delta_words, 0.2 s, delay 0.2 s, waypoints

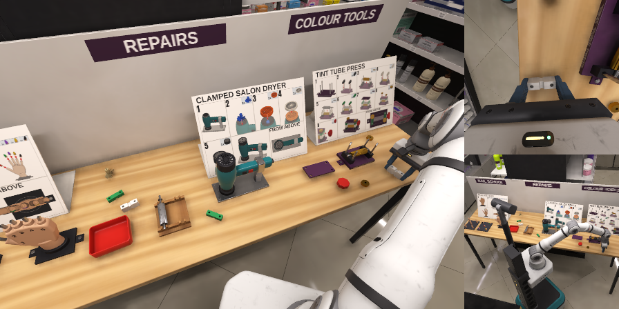R 618 652 512, 0 100 -1, -51 0 86, 53. Base. Camera 669, 0 74 68, 100 0 0

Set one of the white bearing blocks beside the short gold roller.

R up 10 tipaway 0 close 11 B500500500
